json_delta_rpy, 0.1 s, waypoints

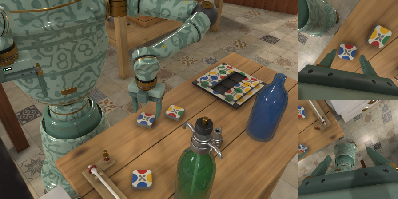R 385 -145 1007, 0 0 -100, 0 -100 0, 110. L 390 217 810, -1 1 -100, 72 69 0, 72. Base. Camera 1016 -83 1465, -68 33 -65, 45 89 -1

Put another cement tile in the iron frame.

{"right": {"position": {"x": 0.0, "y": 0.0, "z": 0.2}}, "left": {"position": {"x": 0.3, "y": -4.4, "z": -17.5}}, "base": {"forward": -0.1, "left": -0.4, "turn_left": 0.0}}
